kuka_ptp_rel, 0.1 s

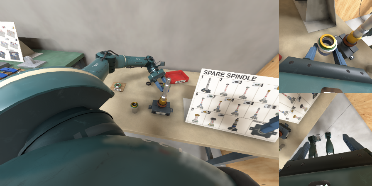R joints 110 44 -89 113 -71 98 -109, 387 -154 274, 0 0 -100, 0 -100 0, 110. L joints 73 51 -91 57 -34 78 -104, 526 274 79, -6 -82 -57, -100 7 0, 51. Torso joints 336. Base. Head 46 46. Camera 85 58 505, 48 50 -72, 72 -69 0

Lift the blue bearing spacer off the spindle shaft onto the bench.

L: PTP_REL {A1 -1.81, A2 -1.43, A3 0.31, A4 -2.52, A5 0.15, A6 0.04, A7 -1.90}
L: GRIP(40.7)
